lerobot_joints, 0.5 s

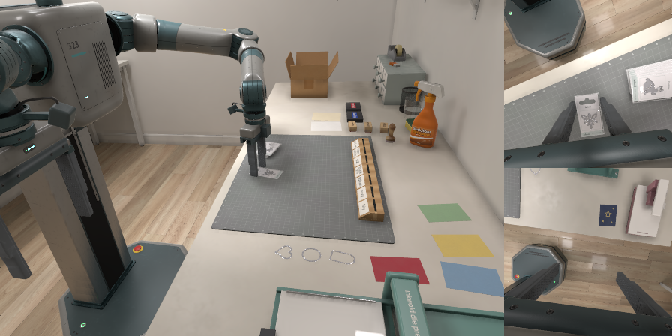R joints 13 111 -20 129 -77 73 -149, 366 -507 242, 0 0 -100, 0 -100 0, 128. L joints 77 32 -100 107 75 -77 -116, 543 124 15, 0 0 -100, 23 97 0, 53. Torso joints 692. Base. Camera 773 -828 564, -22 84 -49, 97 22 -7
{"right_j1.pos": 13.0, "right_j2.pos": 111.0, "right_j3.pos": -19.7, "right_j4.pos": 128.5, "right_j5.pos": -77.0, "right_j6.pos": 72.9, "right_j7.pos": -149.5, "right_grip.pos": 100, "left_j1.pos": 77.3, "left_j2.pos": 31.7, "left_j3.pos": -100.1, "left_j4.pos": 106.6, "left_j5.pos": 74.5, "left_j6.pos": -77.3, "left_j7.pos": -115.8, "left_grip.pos": 42, "t1.pos": 691.9, "forward.pos": 0.0, "left.pos": 0.0, "turn_left.pos": 0.0}

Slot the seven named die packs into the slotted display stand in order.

{"right_j1.pos": 13.0, "right_j2.pos": 111.0, "right_j3.pos": -19.7, "right_j4.pos": 128.5, "right_j5.pos": -77.0, "right_j6.pos": 72.9, "right_j7.pos": -149.5, "right_grip.pos": 100, "left_j1.pos": 75.1, "left_j2.pos": 33.4, "left_j3.pos": -100.1, "left_j4.pos": 117.1, "left_j5.pos": 70.3, "left_j6.pos": -79.8, "left_j7.pos": -98.1, "left_grip.pos": 41, "t1.pos": 691.8, "forward.pos": 0.0, "left.pos": 0.1, "turn_left.pos": 0.0}
